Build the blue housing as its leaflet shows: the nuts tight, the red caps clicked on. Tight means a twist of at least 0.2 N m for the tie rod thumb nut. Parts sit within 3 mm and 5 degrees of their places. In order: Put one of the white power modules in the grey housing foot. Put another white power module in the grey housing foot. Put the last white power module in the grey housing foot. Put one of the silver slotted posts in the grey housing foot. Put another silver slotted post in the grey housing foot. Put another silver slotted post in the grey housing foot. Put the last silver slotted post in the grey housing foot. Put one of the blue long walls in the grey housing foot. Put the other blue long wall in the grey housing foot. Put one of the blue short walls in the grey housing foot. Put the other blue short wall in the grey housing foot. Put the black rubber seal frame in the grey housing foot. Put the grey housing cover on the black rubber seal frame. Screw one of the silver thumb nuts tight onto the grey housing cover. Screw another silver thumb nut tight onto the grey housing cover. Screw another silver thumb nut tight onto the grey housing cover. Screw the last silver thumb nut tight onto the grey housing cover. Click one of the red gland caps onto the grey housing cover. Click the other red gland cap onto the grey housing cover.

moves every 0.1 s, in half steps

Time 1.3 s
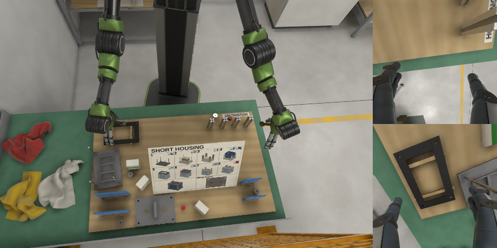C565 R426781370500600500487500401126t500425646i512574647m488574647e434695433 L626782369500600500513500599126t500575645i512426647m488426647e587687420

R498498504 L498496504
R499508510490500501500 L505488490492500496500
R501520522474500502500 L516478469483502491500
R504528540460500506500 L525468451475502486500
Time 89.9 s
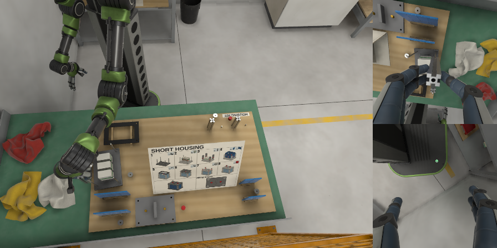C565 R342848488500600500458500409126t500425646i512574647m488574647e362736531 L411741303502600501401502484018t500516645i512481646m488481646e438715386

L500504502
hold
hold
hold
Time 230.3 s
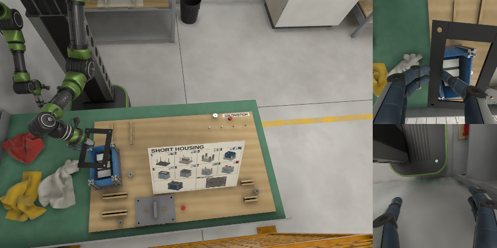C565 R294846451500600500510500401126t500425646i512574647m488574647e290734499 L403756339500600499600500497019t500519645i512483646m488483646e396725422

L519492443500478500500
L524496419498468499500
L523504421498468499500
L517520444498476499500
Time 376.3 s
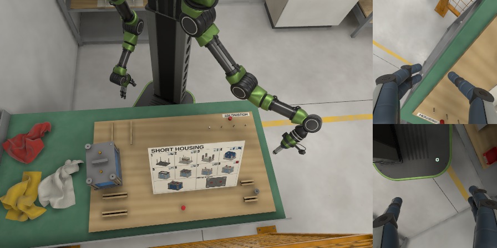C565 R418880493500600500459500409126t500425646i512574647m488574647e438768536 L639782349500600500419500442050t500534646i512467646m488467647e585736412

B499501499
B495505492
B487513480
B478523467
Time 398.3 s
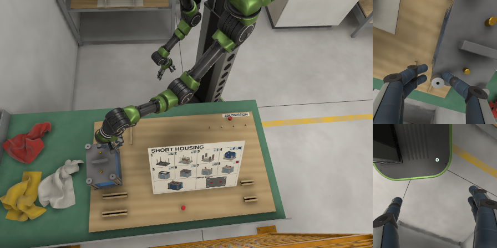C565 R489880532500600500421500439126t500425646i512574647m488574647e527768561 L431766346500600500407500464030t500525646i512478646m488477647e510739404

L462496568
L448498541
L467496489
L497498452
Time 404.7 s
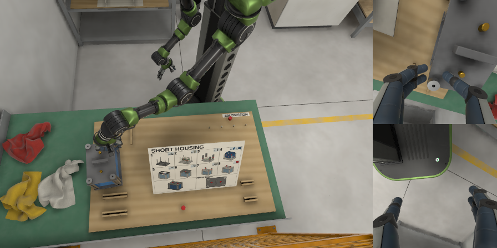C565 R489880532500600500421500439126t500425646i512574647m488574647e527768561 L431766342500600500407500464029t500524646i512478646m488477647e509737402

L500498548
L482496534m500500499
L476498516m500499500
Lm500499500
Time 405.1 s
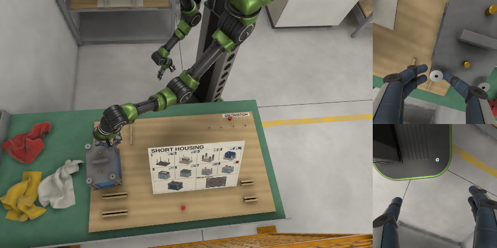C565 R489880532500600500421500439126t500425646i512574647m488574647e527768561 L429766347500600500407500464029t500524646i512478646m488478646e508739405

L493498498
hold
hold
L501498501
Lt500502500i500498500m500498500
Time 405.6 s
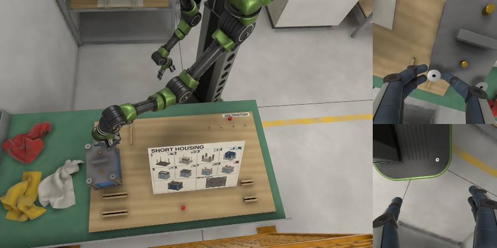C565 R489880532500600500421500439126t500425646i512574647m488574647e527768561 L428766347500600500407500464029t500524646i512478646m488477646e508738405

L501498501500490500500
L501498501500482500500
L501498501499484501500
hold
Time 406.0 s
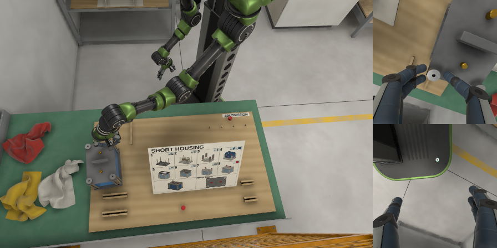C565 R489880532500600500421500439126t500425646i512574647m488574647e527768561 L428766347500600500410500457033t500525646i512476646m488476646e508738405

hold
hold
Lt500495500i500504500m500505500
hold
Lt500495500i500504500
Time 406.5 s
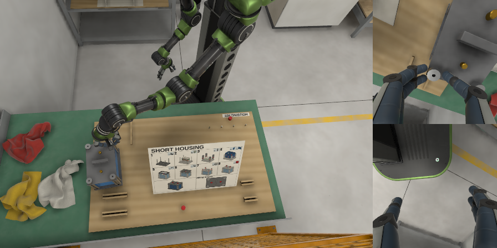C565 R489880532500600500421500439126t500425646i512574647m488574647e527768561 L428766347500600500410500456027t500522646i512478646m488479646e508739406

Lt500495500i500504500m500505500
Lt500495500i500504500
Lt500495500i500504500m500505500
Lt500499500i500504500m500505500
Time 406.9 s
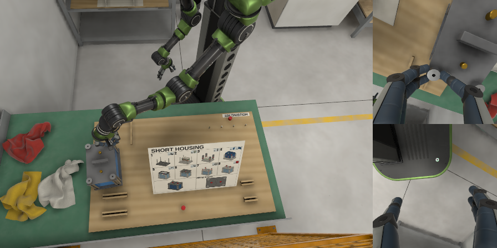C565 R489880532500600500421500439126t500425646i512574647m488574647e527768561 L428766347500600500410500456018t500518646i512482647m488483647e508739406

Lt500495498i500503499m500503499
Lt500485493i500510496m500510496
Lt500476488i500517493m500517492
Lt500474486i500519492m500519491
Lt500476488m500519492
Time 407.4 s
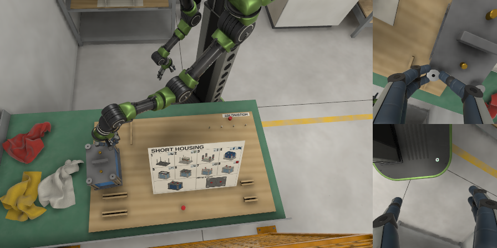C565 R489880532500600500421500439126t500425646i512574647m488574647e527768561 L428766347500600500410500457014t500515644i512484646m488485646e508739406

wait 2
L504496502500512500500
L503496503500536500500
L503496503500558500500
L503496503500570500500
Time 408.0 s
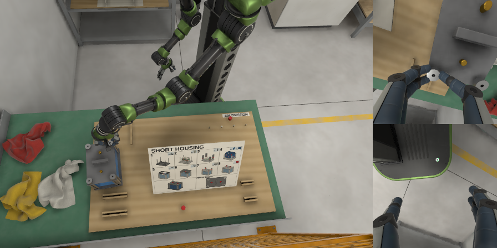C565 R489880532500600500421500439126t500425646i512574647m488574647e527768561 L428766347501600500404501472013t500515644i512484646m488485646e508738404

L503496503500574500500
L504496502500574500500
L504496502501562501500
L503496500501540501500
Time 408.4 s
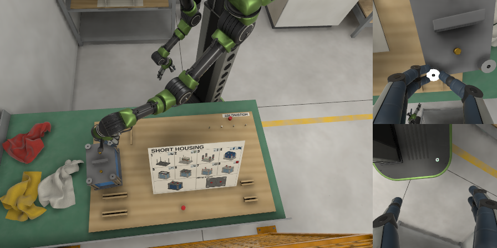C565 R489880532500600500421500439126t500425646i512574647m488574647e527768561 L428766348501600500401501513013t500515644i512484646m488486646e507734400

hold
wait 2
Lt500482492i500515494m500513495
Lt500494498i500505499m500505499
Lt500501500i500499500m500499500
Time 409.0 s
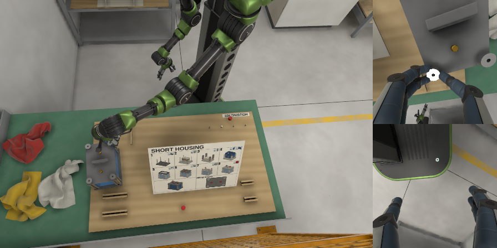C565 R489880532500600500421500439126t500425646i512574647m488574647e527768561 L428766348501600500402501520015t500516645i512483646m488485646e507733400

Lt500502500i500498500m500498500
Lt500503500i500497500m500497500
Lt500503500i500496500m500496500
Lt500513500i500488500m500485500
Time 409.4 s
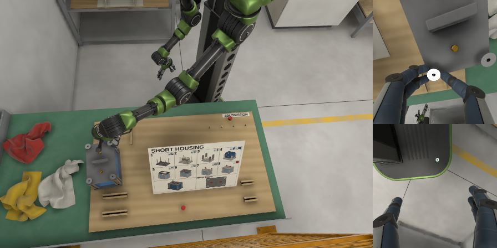C565 R489880532500600500421500439126t500425646i512574647m488574647e527768561 L428766348500600500402500520022t500520645i512480646m488482646e507733399

Li500490500m500484499
Lm500489500
Lt500503500m500497500
hold
hold
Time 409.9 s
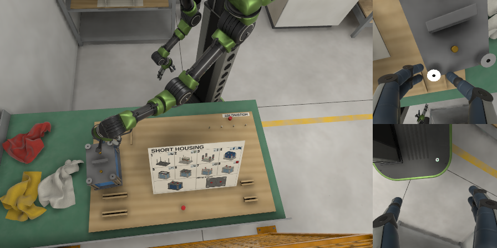C565 R489880532500600500421500439126t500425646i512574647m488574647e527768561 L428766347500600500402500521045t500531645i512470647m488469646e507733399

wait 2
L501494501
L501470501
L501442501
L501414501
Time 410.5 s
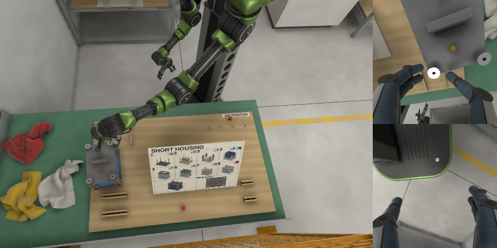C565 R489880532500600500421500439126t500425646i512574647m488574647e527768561 L428762347500600500402500521045t500531645i512470647m488469646e507731399

L503404503
L503406503
L501414501
L501428501
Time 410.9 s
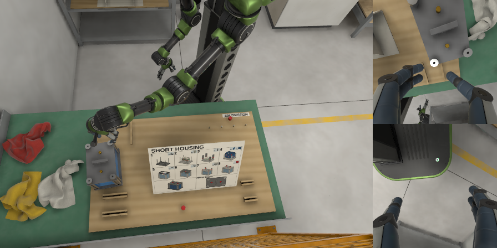C565 R489880532500600500421500439126t500425646i512574647m488574647e527768561 L428746347500600500402500521045t500531645i512470647m488469646e504725396

L501442501
L503464503
hold
hold
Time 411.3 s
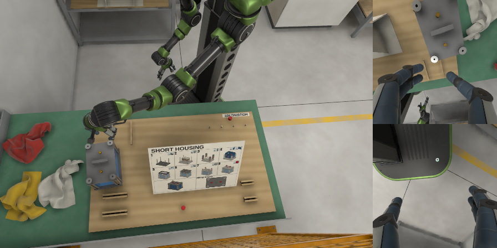C565 R489880532500600500421500439126t500425646i512574647m488574647e527768561 L428739348500600500402500521045t500531645i512470647m488469646e503722395

hold
L503498500
B496501498
B489503495
B481506492
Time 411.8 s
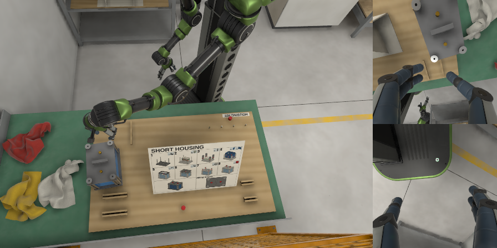C565 R490880533500600500421500439126t500425646i512574647m488574647e529768562 L428739349501600500402501521045t500531645i512470647m488469646e504722396

B474509488
B466511484
B459513481
B453516479
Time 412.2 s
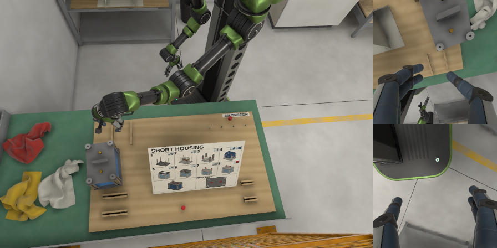C565 R505880540500600500418500443126t500425646i512574647m488574647e545768567 L435739359500600500403500526045t500531645i512470647m488469646e512722403

B447518476
L503498500 B442519474
B438520472
B436522470
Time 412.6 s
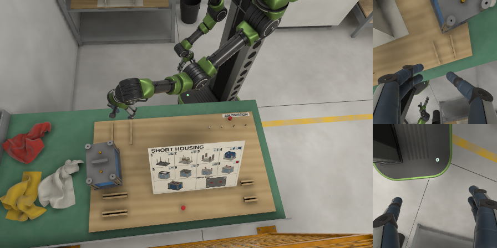C565 R532880551500600500414500449126t500425646i512574647m488574647e573768575 L448739376500600500406500533045t500531645i512470647m488469646e529722414

B433523469
B431524468
B430524468
B431524468
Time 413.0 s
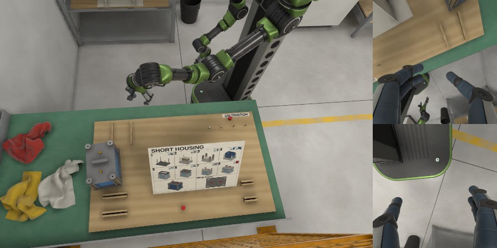C565 R565880562500600500410500457126t500425646i512574647m488574647e608768582 L465739395500600500409500541045t500531645i512470647m488469646e549722425

B432523469
B434522470
B437521471
B441520473
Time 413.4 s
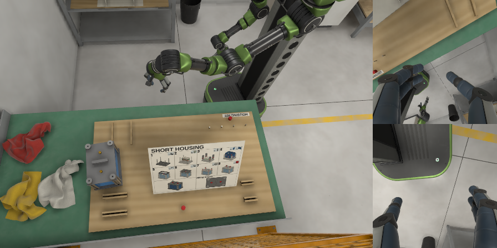C565 R598880570500600500406500466126t500425646i512574647m488574647e643768585 L484739412500600500413500549045t500531645i512470647m488469646e569722435

B446519475
B451517477
B457514480
B464511484
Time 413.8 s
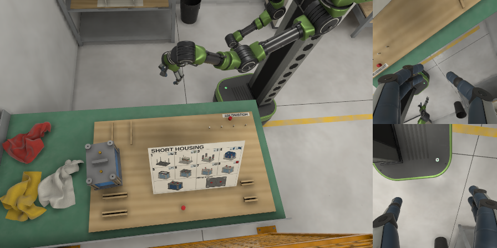C565 R623880573500600500404500472126t500425646i512574647m488574647e669768586 L499739423500600500417500555045t500531645i512470647m488469646e586721441

B471509487
B478507490
B486505493
B494502497
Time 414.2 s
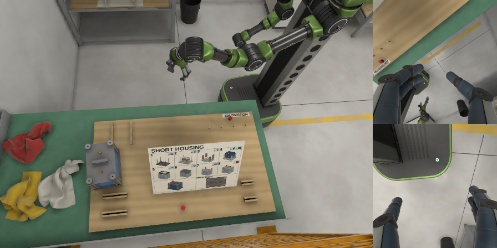C565 R635880574500600500403500475126t500425646i512574647m488574647e681768585 L506739429500600500418500558045t500531645i512470647m488469646e593722443

B498504498
B498510495
B496519491
B495527487
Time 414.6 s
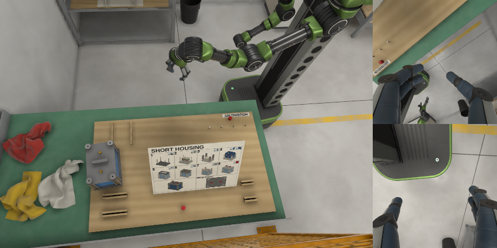C565 R637881572500600500403500476126t500425646i512574647m488574647e684768582 L505739429501600499419501559045t500531645i512470647m488469646e594722441

B493535484
B492542481
B490549477
B490554474
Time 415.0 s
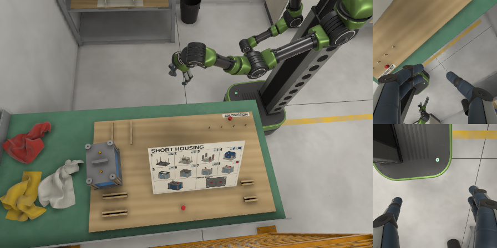C565 R647880558500600500402500482126t500425646i512574647m488574647e694768566 L508739422500600500423500563045t500531645i512470647m488469646e597722430

B489559472
B488564470
B487568468
B487570467
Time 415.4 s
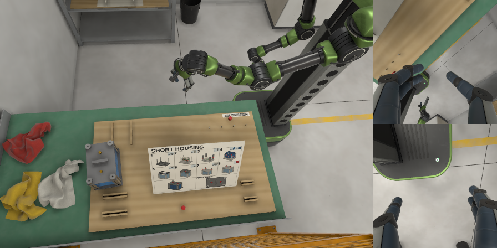C565 R661880536500600500400500491126t500425646i512574647m488574647e709768540 L511739413500600500429501570045t500531645i512470647m488469646e599722413

B488571467
B488572466
B487572466
B487570467
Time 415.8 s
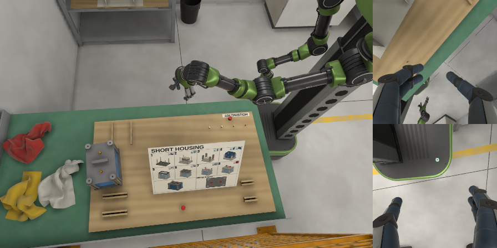C565 R674880509500600500400500501126t500425646i512574647m488574647e722768508 L512739401500600500436500577045t500531645i512470647m488469646e600722393

B488567468
B488564470
B488560472
B490555474
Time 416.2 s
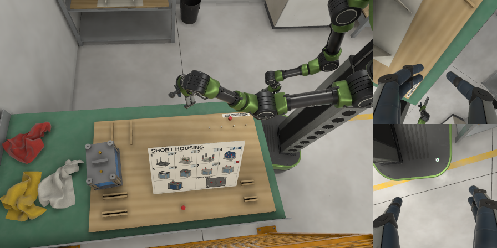C565 R682880487500600500400500508126t500425646i512574647m488574647e731768479 L513739392500600500442500582045t500531645i512470647m488469646e600722375

B491549476
B492543480
B493535484
B495527487
